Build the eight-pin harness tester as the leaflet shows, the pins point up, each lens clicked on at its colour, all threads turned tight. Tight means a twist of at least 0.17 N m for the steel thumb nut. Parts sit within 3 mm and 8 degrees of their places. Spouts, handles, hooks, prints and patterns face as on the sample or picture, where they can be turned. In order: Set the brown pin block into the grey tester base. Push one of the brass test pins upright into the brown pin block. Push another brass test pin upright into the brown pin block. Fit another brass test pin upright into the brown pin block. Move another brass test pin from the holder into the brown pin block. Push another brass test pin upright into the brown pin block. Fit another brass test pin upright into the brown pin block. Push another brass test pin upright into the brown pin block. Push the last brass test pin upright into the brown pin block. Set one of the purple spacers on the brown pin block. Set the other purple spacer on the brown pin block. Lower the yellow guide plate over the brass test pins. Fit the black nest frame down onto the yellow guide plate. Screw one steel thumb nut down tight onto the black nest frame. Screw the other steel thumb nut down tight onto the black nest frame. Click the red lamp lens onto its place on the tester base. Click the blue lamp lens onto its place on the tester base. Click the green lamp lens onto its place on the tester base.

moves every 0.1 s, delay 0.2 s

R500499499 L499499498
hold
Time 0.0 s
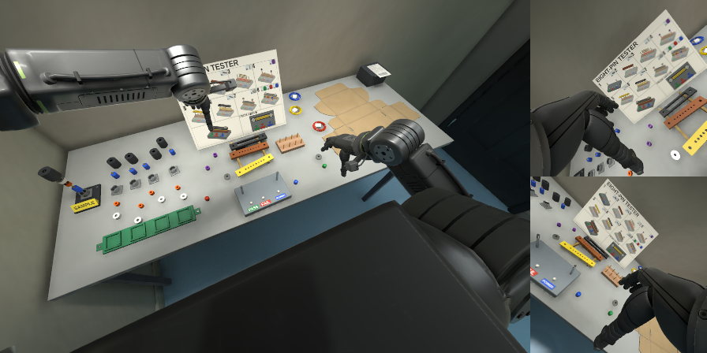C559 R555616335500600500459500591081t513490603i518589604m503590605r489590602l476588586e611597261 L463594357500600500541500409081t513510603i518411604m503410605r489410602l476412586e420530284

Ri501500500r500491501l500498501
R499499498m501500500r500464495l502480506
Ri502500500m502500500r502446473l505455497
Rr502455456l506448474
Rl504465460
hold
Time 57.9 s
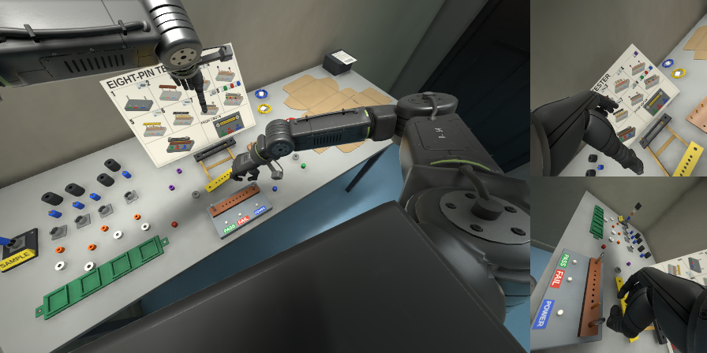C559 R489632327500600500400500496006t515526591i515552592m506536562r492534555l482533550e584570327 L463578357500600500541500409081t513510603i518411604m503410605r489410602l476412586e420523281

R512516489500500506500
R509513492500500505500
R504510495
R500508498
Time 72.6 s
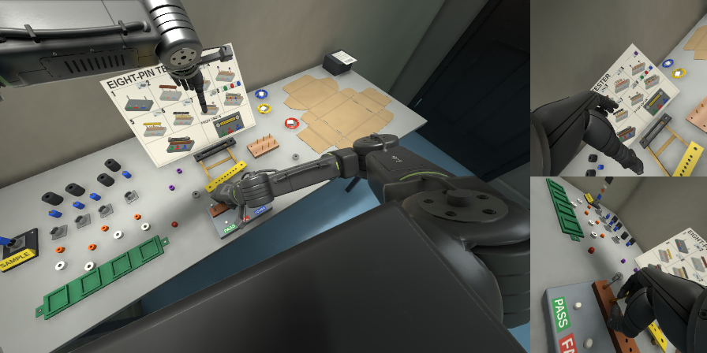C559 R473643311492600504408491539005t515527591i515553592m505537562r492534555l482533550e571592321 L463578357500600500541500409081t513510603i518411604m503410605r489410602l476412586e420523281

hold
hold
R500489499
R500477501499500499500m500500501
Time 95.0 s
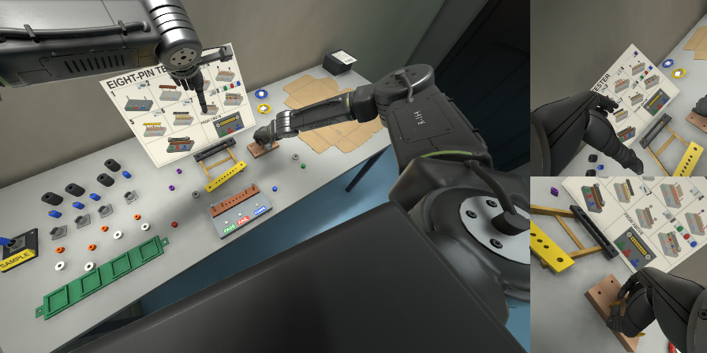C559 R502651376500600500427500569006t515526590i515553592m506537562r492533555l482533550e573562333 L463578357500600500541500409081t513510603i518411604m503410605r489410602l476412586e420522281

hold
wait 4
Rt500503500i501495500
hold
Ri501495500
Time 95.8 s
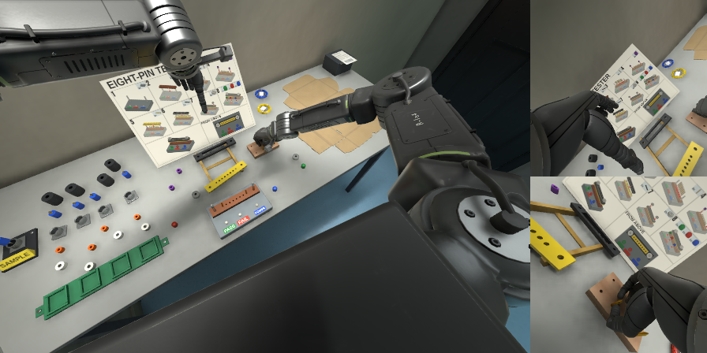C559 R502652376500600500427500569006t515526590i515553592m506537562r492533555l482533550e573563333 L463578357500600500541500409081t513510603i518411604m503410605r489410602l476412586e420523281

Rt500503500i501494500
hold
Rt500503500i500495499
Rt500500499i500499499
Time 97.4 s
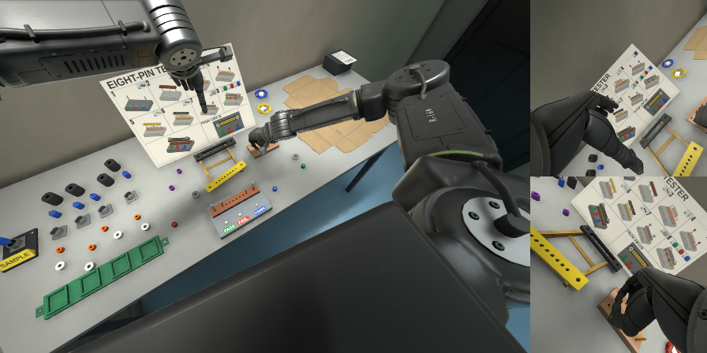C559 R496642364499600501427499569000t515531590i516544592m506537555r492533550l482533545e577559333 L463578357500600500541500409081t513510603i518411604m503410605r489410602l476412586e420523281

R473491441502501502500e482514503
R472493441501501502500e475515504
R472493441502501502500r499501499e471517504
R472494442e466519503
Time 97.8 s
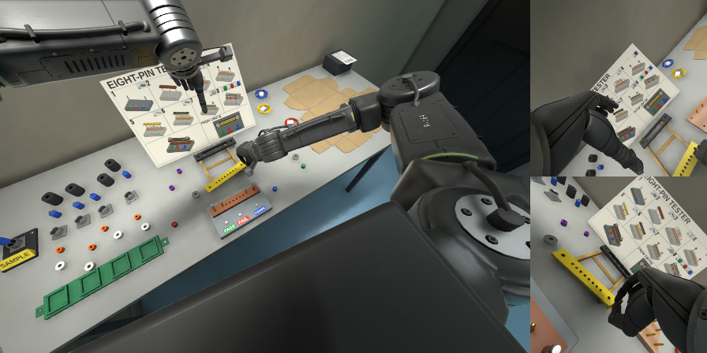C559 R487638345498600503428496570000t515531590i516544592m506538553r492534548l482535543e574564333 L463578357500600500541500409081t513510603i518411604m503410605r489410602l476412586e420523281

R474495443501501501500e462519502
R477496449501501501500e463517501
R481496459
R487498472r500501499
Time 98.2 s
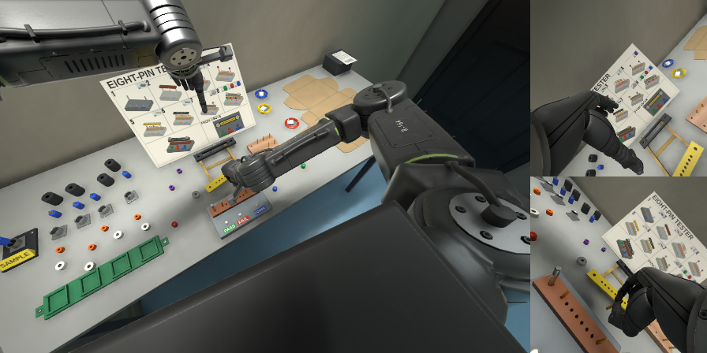C559 R478636325496600505429493571000t515531590i516544592m506538553r491535548l482535543e564570334 L463578357500600500541500409081t513510603i518411604m503410605r489410602l476412586e420523281

hold
hold
hold
hold
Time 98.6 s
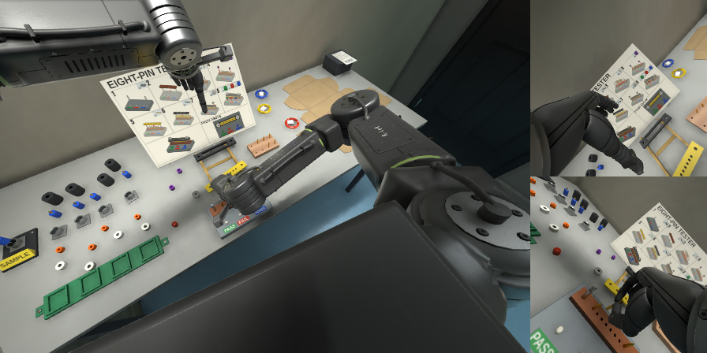C559 R473635314495600506430492571000t515531590i516544592m506538553r491535547l482535543e555574333 L463578357500600500541500409081t513510603i518411604m503410605r489410602l476412586e421523281

R500499499
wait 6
R500500499
hold
hold
R501507497
R502513496
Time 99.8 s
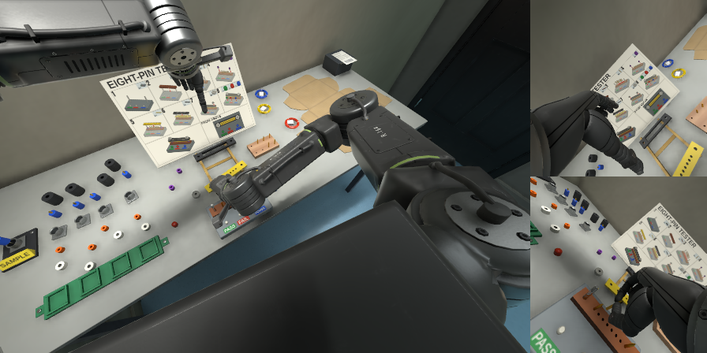C559 R473635314495600506430492571000t515531590i516544592m506538553r491536547l482535543e554574333 L463578357500600500541500409081t513510603i518411604m503410605r489410602l476412586e420523281

R502517496
R501515498
R500512500
R499508502
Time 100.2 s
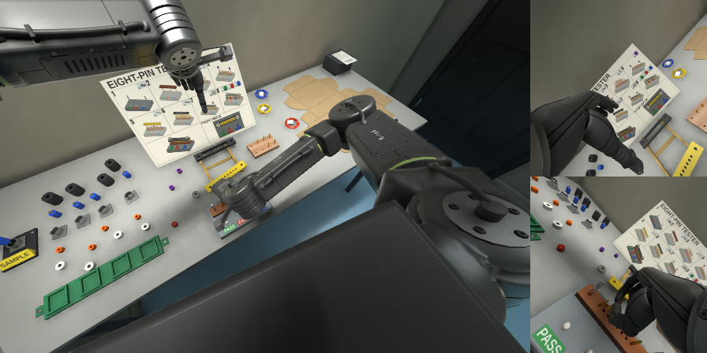C559 R473639313495600506430492571000t515531590i516544592m506538553r491536547l482535543e555577332 L463578357500600500541500409081t513510603i518411604m503410605r489410602l476412586e420523281

R499505502
R500503502
hold
R500501500
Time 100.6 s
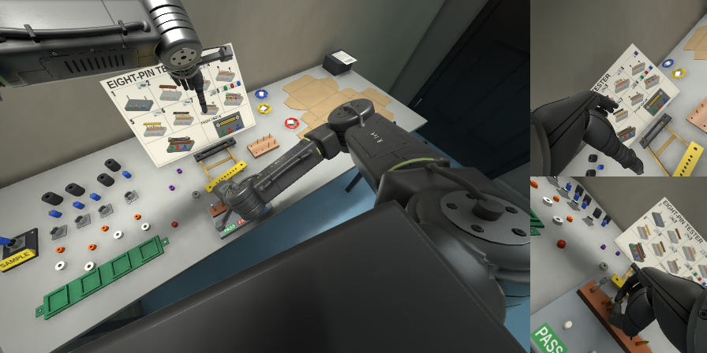C559 R473642314495600506430492571000t515531590i516544592m506538553r491536547l482535543e555579332 L463578357500600500541500409081t513510603i518411604m503410605r489410602l476412586e420523281

hold
R500501499
R500501499
hold
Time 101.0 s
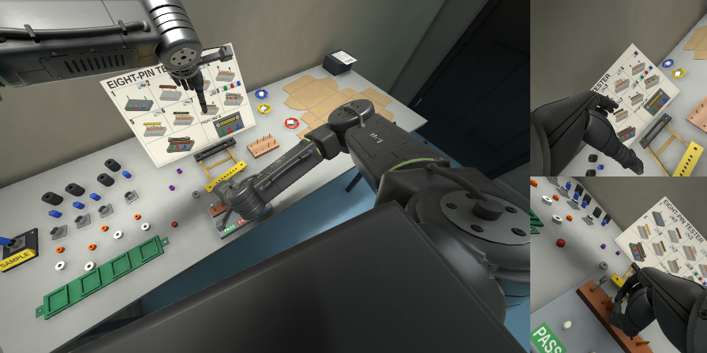C559 R473643314495600506430492571000t515531590i516544592m506538553r491536547l482535543e555579332 L463578357500600500541500409081t513510603i518411604m503410605r489410602l476412586e420523281

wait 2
R500502499
R500504499
R500504499501500500500
Re498498501
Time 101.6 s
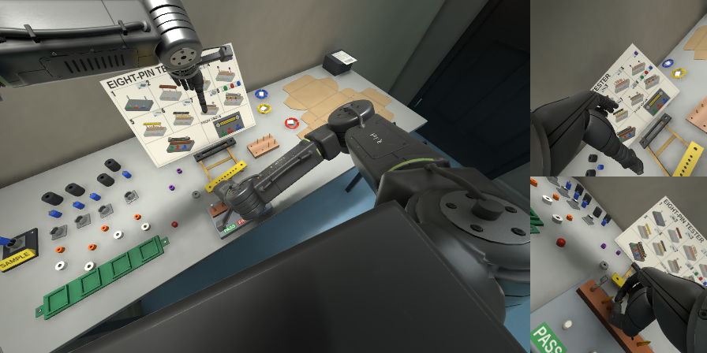C559 R473643314495600506430492571000t515531590i516544592m506538553r491536547l482535543e555579331 L463578357500600500541500409081t513510603i518411604m503410605r489410602l476412586e420523281

hold
hold
hold
Rt500503499i500496498
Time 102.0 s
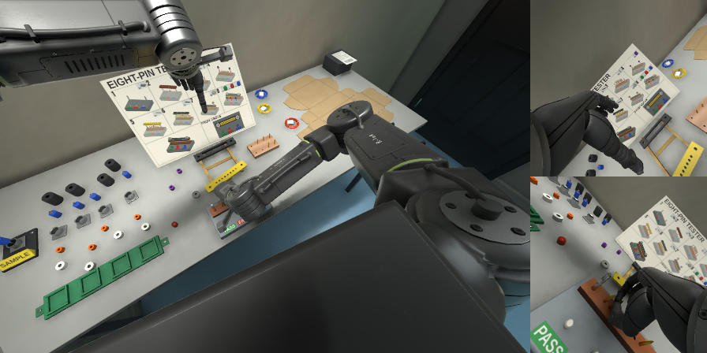C559 R473644314495600507430492571000t515531590i516544592m506538553r491536547l482535543e554579331 L463578357500600500541500409081t513510603i518411604m503410605r489410602l476412586e420523281

Rt500501500i500499499
Rt500499500i500501500
Rt500499500
Rt500498500i500502500
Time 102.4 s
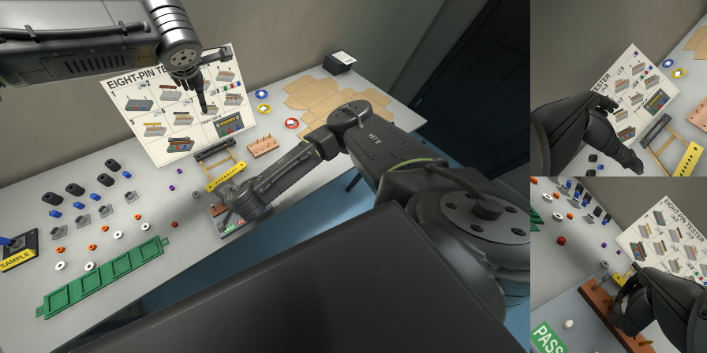C559 R473645314495600507430492571000t515530590i516544592m506538553r491536547l482535543e554579331 L463578357500600500541500409081t513510603i518411604m503410605r489410602l476412586e420523281

Rt500497500i500503500
Rt500495500i500506500m500500501r500499501l500500501
Rt500497500i499506500m500499505r500498503
Rt500499501m500498506r500499505l500498504
